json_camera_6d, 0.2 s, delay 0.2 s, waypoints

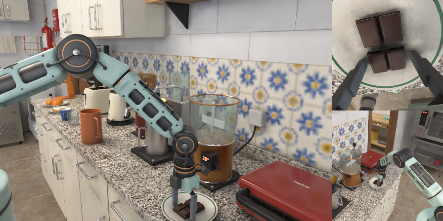R 55 311 815, 0 97 25, 61 20 -77, 74. Camera 1426, 0 -97 -25
{"arm": {"position": [0.055, 0.311, 0.815], "rotation": [0.795, -0.148, 0.589, 0.607, 0.201, -0.769], "gripper": 0.074}}

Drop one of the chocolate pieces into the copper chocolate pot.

{"arm": {"position": [0.055, 0.312, 0.815], "rotation": [0.793, -0.151, 0.590, 0.609, 0.199, -0.768], "gripper": 0.056}}
